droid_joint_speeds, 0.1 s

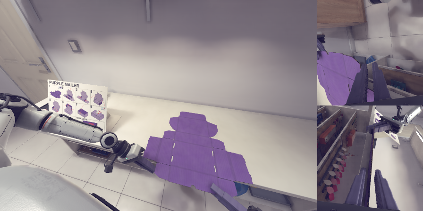R joints -7 38 -25 86 141 -58 -30, 370 -105 2, 30 95 0, 0 0 100, 20. L joints 76 72 -123 120 109 -16 28, 331 157 -13, 16 -69 -71, -16 69 -71, 11. Torso joints 369. Base. Head 26 38. Camera 148 38 551, 71 35 -62, 44 -90 0

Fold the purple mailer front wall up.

[0.00, 0.01, 0.01, -0.01, 0.01, -0.04, -0.01, 1.00, 0.01, 0.00, -0.01, 0.00, -0.01, 0.00, 0.01, 0.91, 0.000, 0.000, 0.000, 0.00, 0.00, 0.00]
